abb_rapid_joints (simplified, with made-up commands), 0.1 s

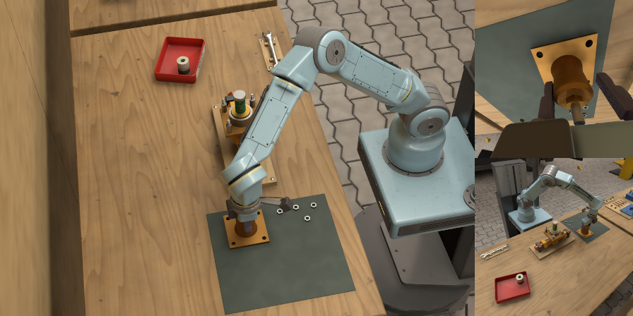R joints -1 41 39 89 -48 72 27, 561 236 53, -1 0 -100, 0 -100 0, 60. Torso joints 426. Base. Camera 693 1210 1480, -8 -64 -77, -98 18 -5
MoveAbsJ [-1.0,40.6,39.0,89.0,-47.8,71.6,27.4], v10, fine, tool0;
g_MoveTo 59.6;
Set_torso [425.9];
Set_base [0.0,0.0,0.0];

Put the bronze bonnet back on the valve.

MoveAbsJ [-1.0,40.8,39.0,88.8,-47.9,71.7,26.8], v10, fine, tool0;
g_MoveTo 19.6;
Set_base [0.0,0.1,0.0];
